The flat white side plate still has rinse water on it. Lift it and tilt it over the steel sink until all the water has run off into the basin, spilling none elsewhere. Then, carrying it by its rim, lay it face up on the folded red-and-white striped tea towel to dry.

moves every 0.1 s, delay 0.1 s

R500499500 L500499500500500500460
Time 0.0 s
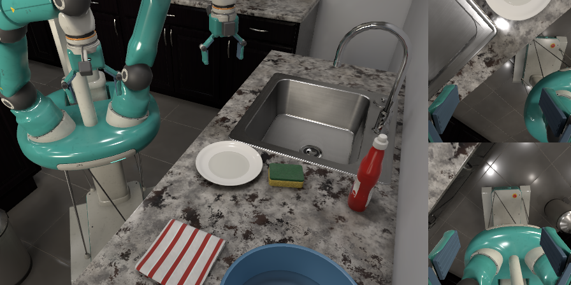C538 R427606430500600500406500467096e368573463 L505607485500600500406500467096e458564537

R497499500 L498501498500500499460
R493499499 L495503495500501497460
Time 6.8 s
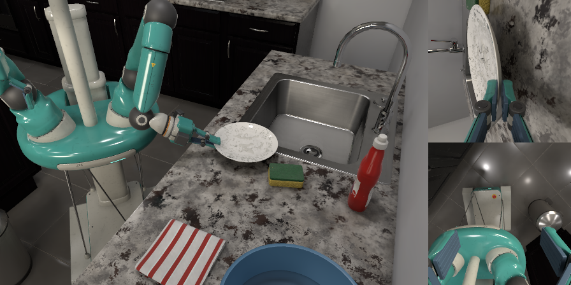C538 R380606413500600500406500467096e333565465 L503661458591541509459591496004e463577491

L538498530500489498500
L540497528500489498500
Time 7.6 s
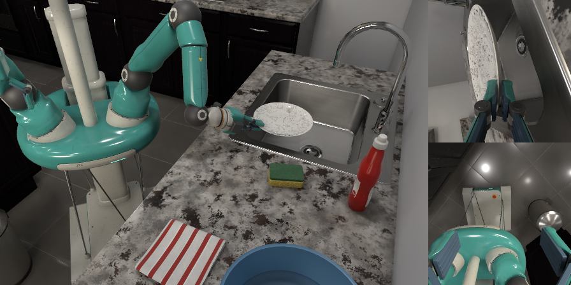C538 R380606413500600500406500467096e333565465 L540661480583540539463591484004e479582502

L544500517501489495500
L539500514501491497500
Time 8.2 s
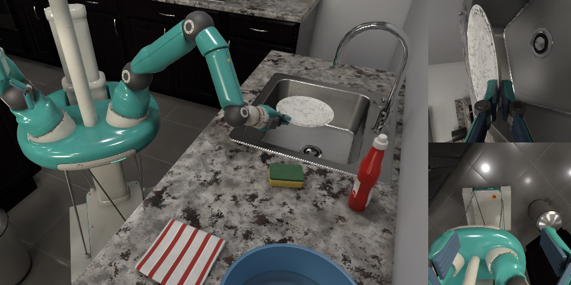C538 R380606413500600500406500467096e333565465 L560661488573546551462589474004e487588504

L503498501490500513500
L501500501490500513500
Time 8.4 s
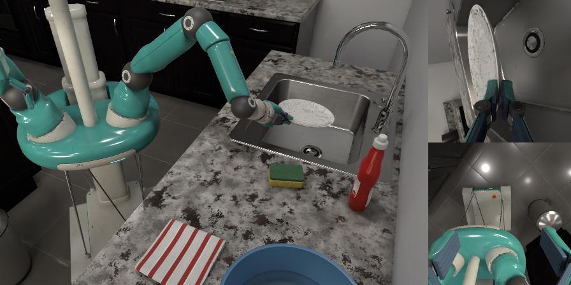C538 R380606413500600500406500467096e333565465 L561662488567558547453582467004e486585507

L501501501491500513500
L501502501492500512500
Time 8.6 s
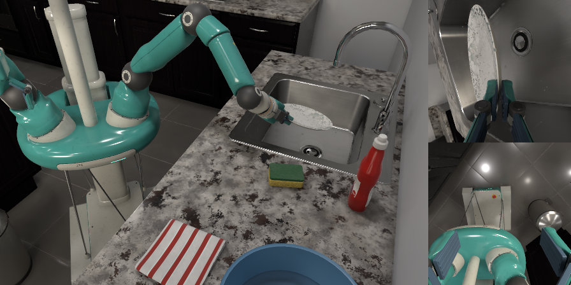C538 R380606413500600500406500467096e333565465 L561662489560568542444573461004e485584509

L501501501492500512500
L501500501492500512500
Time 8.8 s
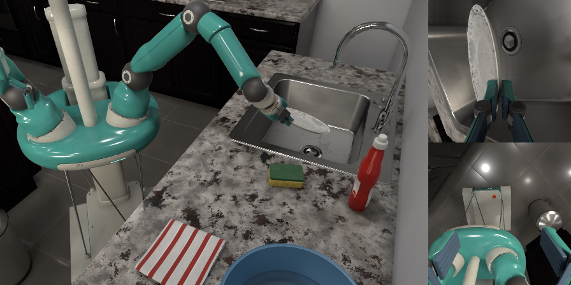C538 R380606413500600500406500467096e333565465 L561663489553576537437565456004e486584511

L501498501492500512500
L501497501491500512500
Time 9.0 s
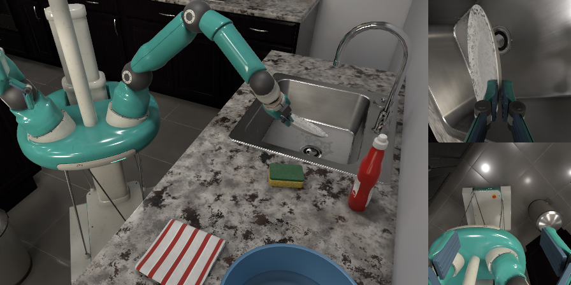C538 R380606413500600500406500467096e333565465 L562664489545584532431555452004e486584513

L501497502491500512500
L502496502492500512500
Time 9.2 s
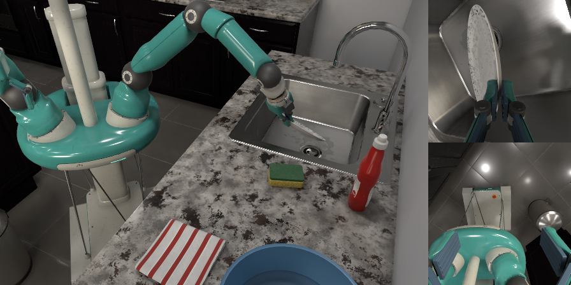C538 R380606413500600500406500467096e333565465 L562663489536590525427544448004e487584514

L502497502492500512500
L501497501492501510500
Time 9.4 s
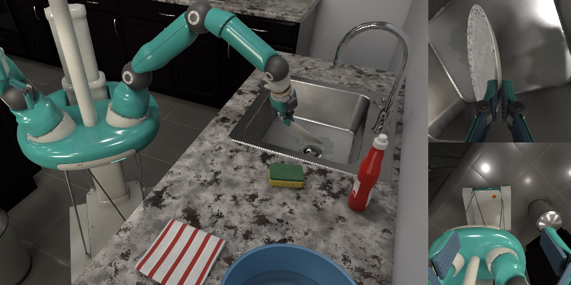C538 R380606413500600500406500467096e333565465 L562663489527594519423533446004e489586515

L501497501494501508500
L500497501496500505500
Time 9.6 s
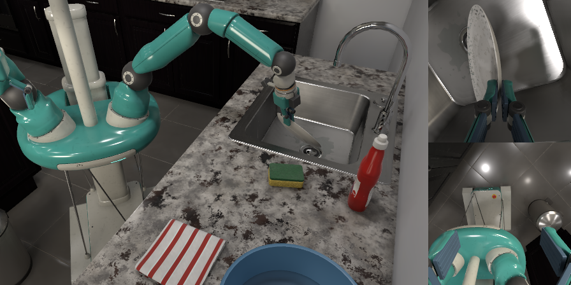C538 R380606413500600500406500467096e333565465 L563663489520597514420524445004e490587516

L500498501498499503500
hold
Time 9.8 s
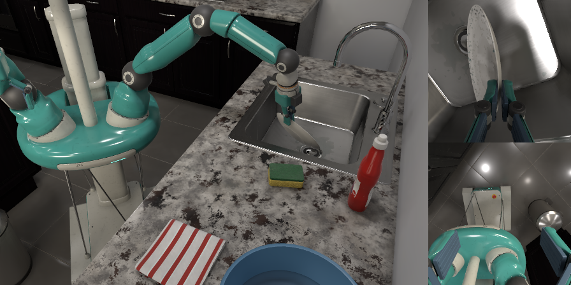C538 R380606413500600500406500467096e333565465 L563663489517598512420521444004e491588516

hold
hold
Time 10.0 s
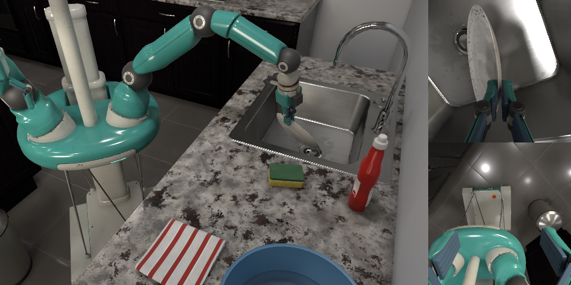C538 R380606413500600500406500467096e333565465 L563663489517598512420521444004e491588516

hold
hold
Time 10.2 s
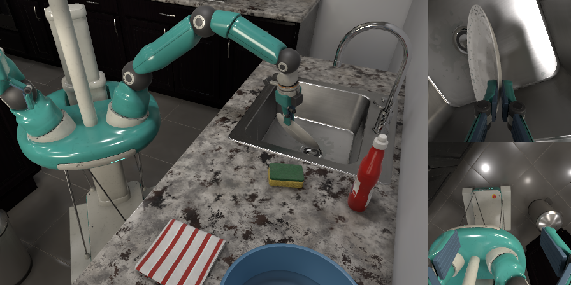C538 R380606413500600500406500467096e333565465 L563663489517598512420521444004e491588516

hold
hold
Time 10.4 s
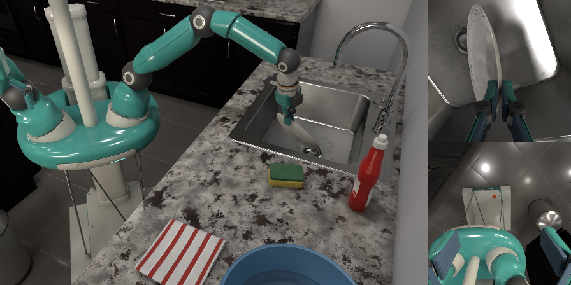C538 R380606413500600500406500467096e333565465 L563663489517598512420521444004e491588516

L500496500501500498500
L499494500503500495500
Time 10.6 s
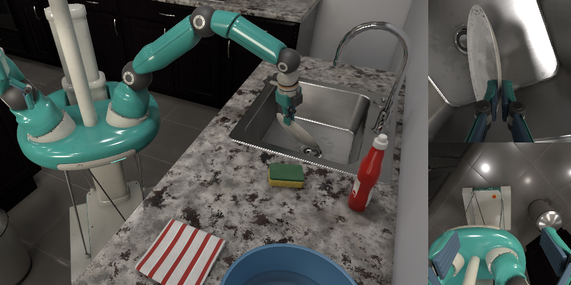C538 R380606413500600500406500467096e333565465 L563663489518598512420522444004e491588516

L498491500506500491500
L498488500508500488500
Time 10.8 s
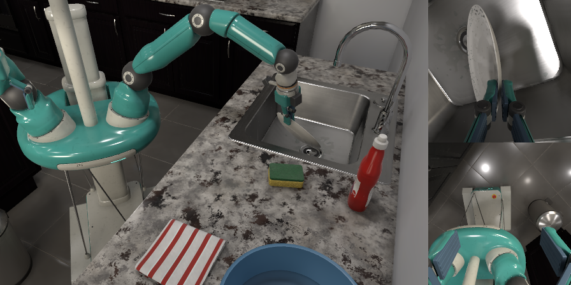C538 R380606413500600500406500467096e333565465 L562662489524596516422529445004e489586516

L498487499510500486500
L498487499510500485500
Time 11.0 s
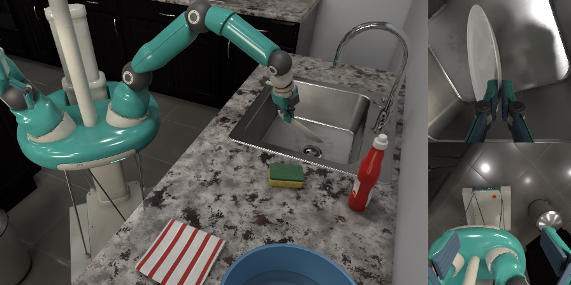C538 R380606413500600500406500467096e333565465 L562659489533591523425541447004e487584515

L498487499510500485500
L498487499511500485500
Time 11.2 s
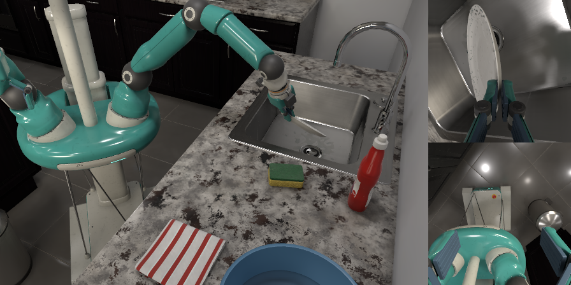C538 R380606413500600500406500467096e333565465 L562657489543585530431552451004e485582514

L498488499511500484500
L497488499511500484500
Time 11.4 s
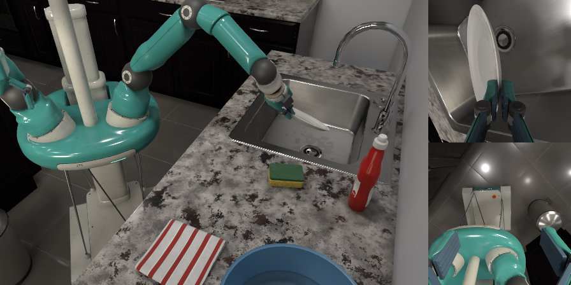C538 R380606413500600500406500467096e333565465 L561655488553577536437564455004e483581513

L495488497511501485500
L493488493511502485500
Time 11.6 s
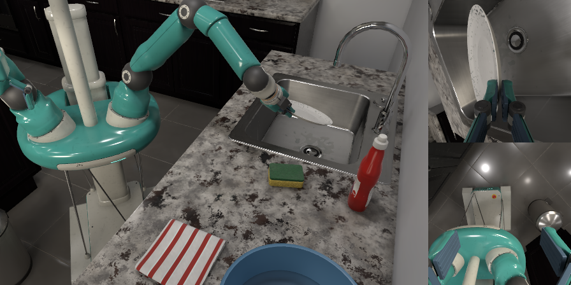C538 R380606413500600500406500467096e333565465 L560653488561567542445574461004e482581511

L488488487510504485500
L482489480509506485500
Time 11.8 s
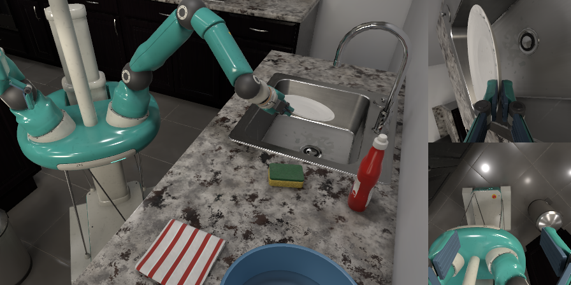C538 R380606413500600500406500467096e333565465 L558651485569557545452582468004e481580509

L474491472507509488500
L468493466506511490500
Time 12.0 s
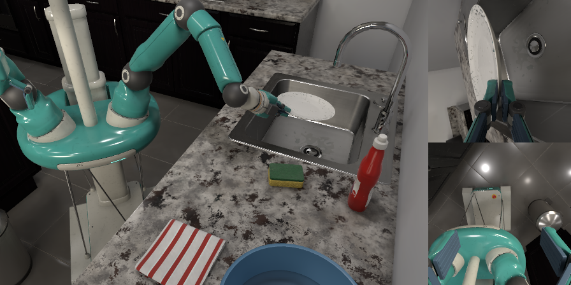C538 R380606413500600500406500467096e333565465 L553649479577548543459588476004e479580506

L465494463504511493500
L464496461502512496500
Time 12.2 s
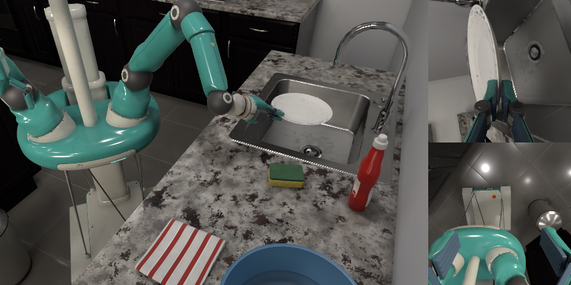C538 R380606413500600500406500467096e333565465 L545648471582542537462591482004e477579502

L463497460501512499500
L463498460500513500500
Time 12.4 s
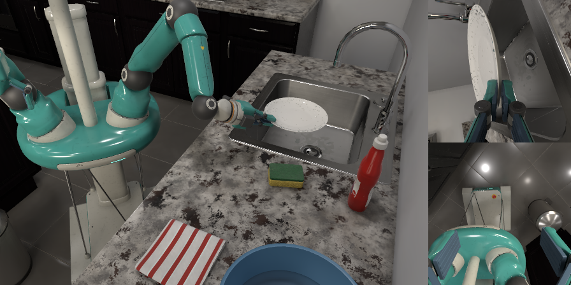C538 R380606413500600500406500467096e333565465 L537648462586542530461591486004e474578499

L464499460500513500500
L464499460500512499500
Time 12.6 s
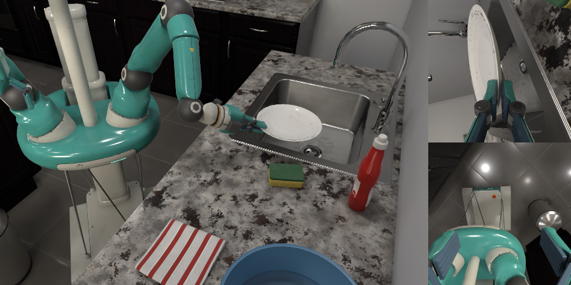C538 R380606413500600500406500467096e333565465 L530648453588542521459591490004e470578496

L463499460500512499500
L463499460500513500500
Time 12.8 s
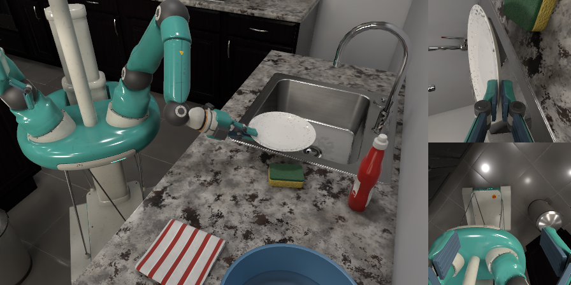C538 R380606413500600500406500467096e333565465 L522648445590542513459591493004e467578493

L464499460500513500500
L464499460500513499500
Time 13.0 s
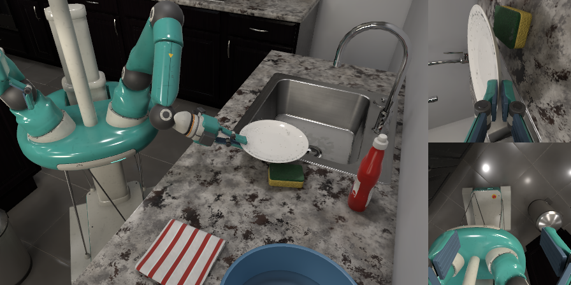C538 R380606413500600500406500467096e333565465 L514648436590543504457590497004e464578489

L464500459500513499500
L464500459500513499500
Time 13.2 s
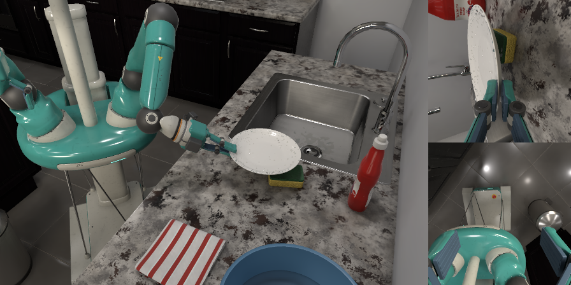C538 R380606413500600500406500467096e333565465 L506649427590543495457590502004e460579485

L464499460500513499500
L463499460500513499500
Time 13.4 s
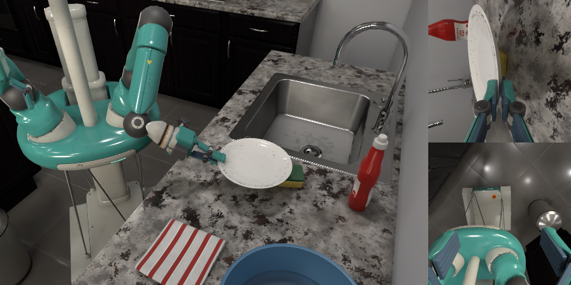C538 R380606413500600500406500467096e333565465 L498649418589543487458590506004e456580481

L463500459500513499500
L464501459500513499500
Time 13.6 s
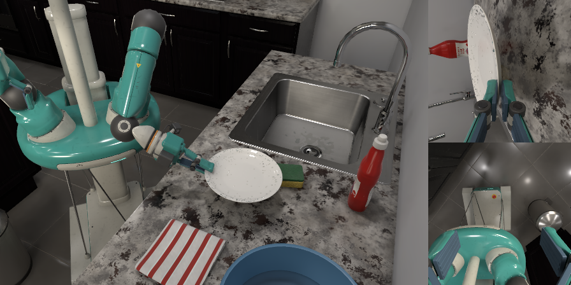C538 R380606413500600500406500467096e333565465 L490650409588543479458590510004e452581478

L464501459499513499500
L464501460499513499500
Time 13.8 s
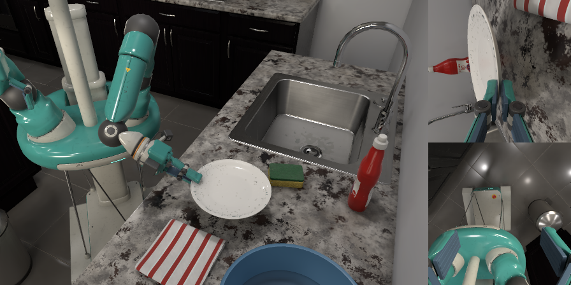C538 R380606413500600500406500467096e333565465 L483651400585543470459590514004e448583474

L464502460499513499500
L465504460500513499500
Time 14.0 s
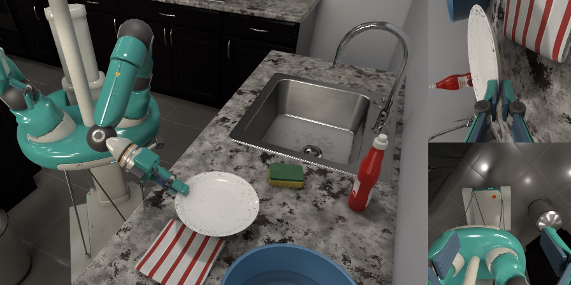C538 R380606413500600500406500467096e333565465 L475651391582543462461590518004e444585470

L467505462500512499500
L471506467499511499500
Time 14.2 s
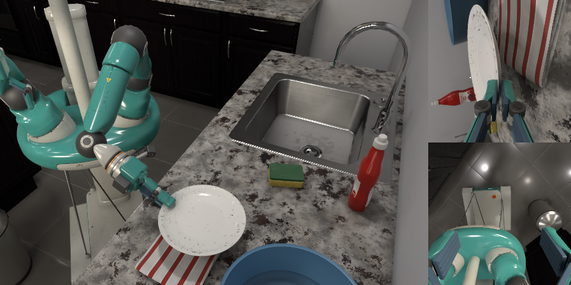C538 R380606413500600500406500467096e333565465 L468653382578544455463590522004e440589466

L478505476499508499500
L487503486499505499500
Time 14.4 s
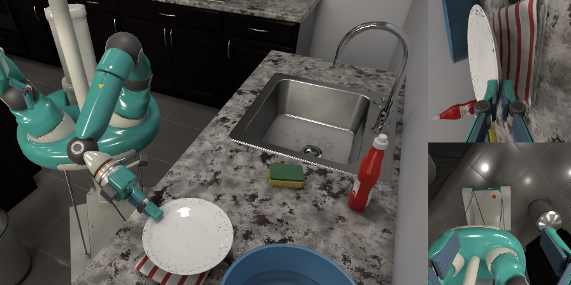C538 R380606413500600500406500467096e333565465 L462655377575543450464590525004e438591464

L495500494
hold
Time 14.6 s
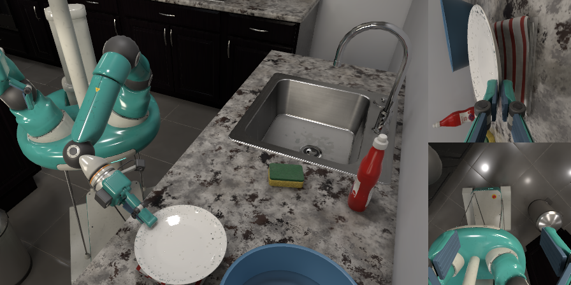C538 R380606413500600500406500467096e333565465 L461656375574543449465590525004e437592463

L500497501
hold
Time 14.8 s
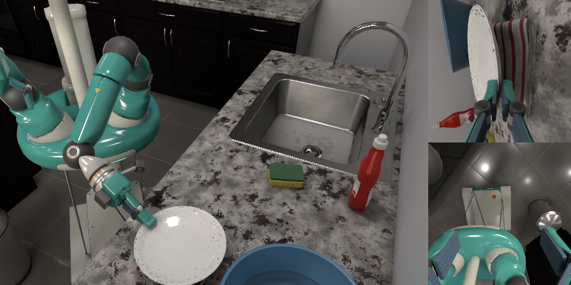C538 R380606413500600500406500467096e333565465 L461656375574543449465590525004e437592463

hold
hold
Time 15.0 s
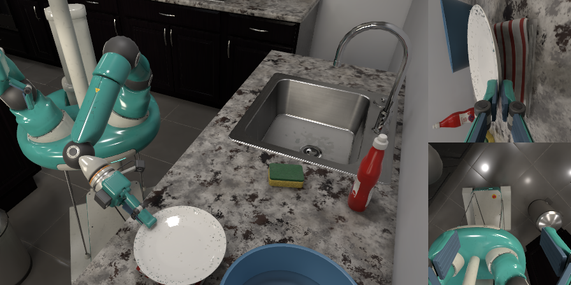C538 R380606413500600500406500467096e333565465 L461656375574543449464590525004e437592463

L500497502498500499500
hold
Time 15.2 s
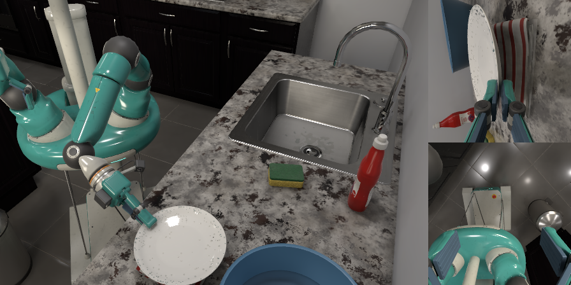C538 R380606413500600500406500467096e333565465 L461656375574543448464590524004e437592463

hold
hold
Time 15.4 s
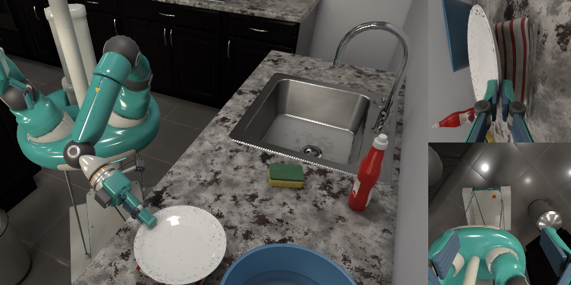C538 R380606413500600500406500467096e333565465 L461655375574543448464590524004e437592463

hold
L499500500
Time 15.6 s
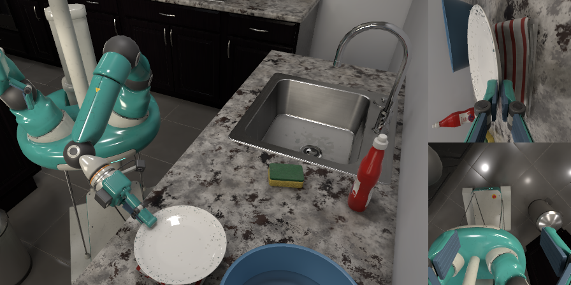C538 R380606413500600500406500467096e333565465 L461655375574543448464590524004e437592463

L499504500
L499508500
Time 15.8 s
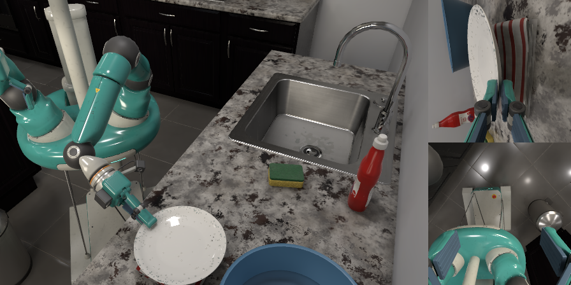C538 R380606413500600500406500467096e333565465 L461657375574543448465590524004e437593463

L500510501499500498500
L500509501
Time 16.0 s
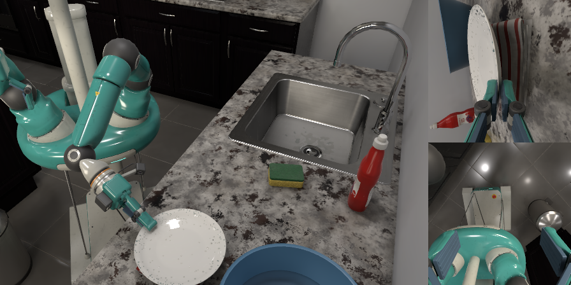C538 R380606413500600500406500467096e333565465 L461659375574542448465591524004e437594462

L500507501
L500504501
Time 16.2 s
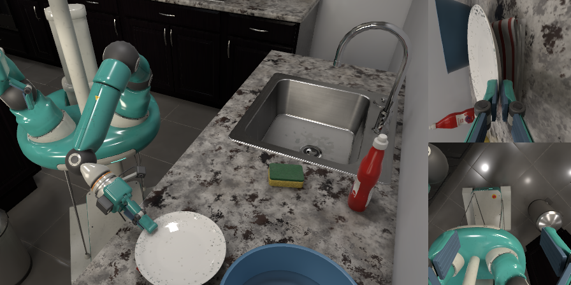C538 R380606413500600500406500467096e333565465 L461662375574542448465591524004e437595461

L500503501500500500510
L499501501500500500509
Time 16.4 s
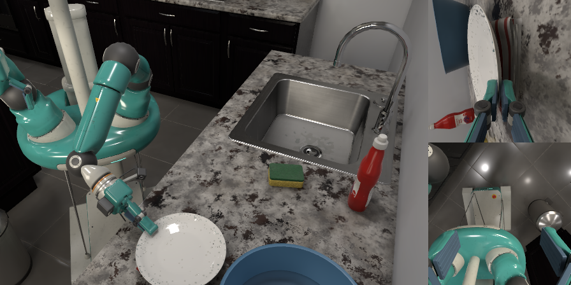C538 R380606413500600500406500467096e333565465 L461663375574543448465590524004e437596461

hold
hold
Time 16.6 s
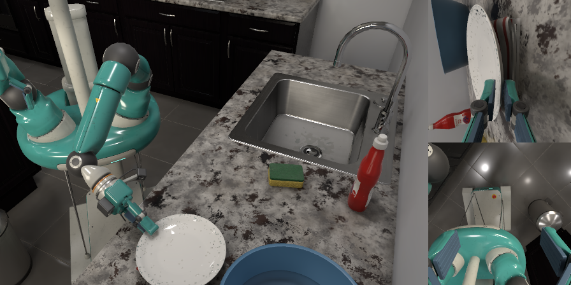C538 R380606413500600500406500467096e333565465 L461663375574542448465591524015e437596461

L500499500
hold
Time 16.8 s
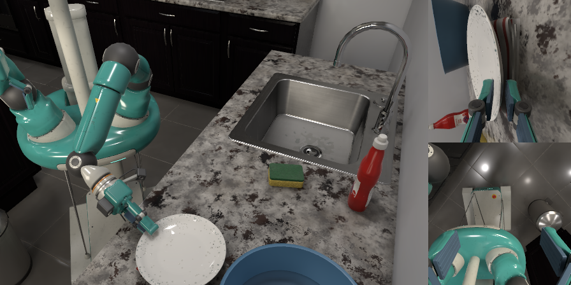C538 R380606413500600500406500467096e333565465 L461663375574542448465591524015e437596460

hold
hold
